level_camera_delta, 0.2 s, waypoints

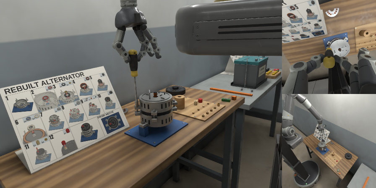R -39 119 822, 0 100 0, 87 0 49, 25, tips 0 -25 175, 30 102 174, 0 23 177, -30 95 176. Base. Camera 433, -2 31 95, 100 7 0

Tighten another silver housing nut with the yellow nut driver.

R499500500500596500486t500531485i500506496m500453473r500500500 B500500500
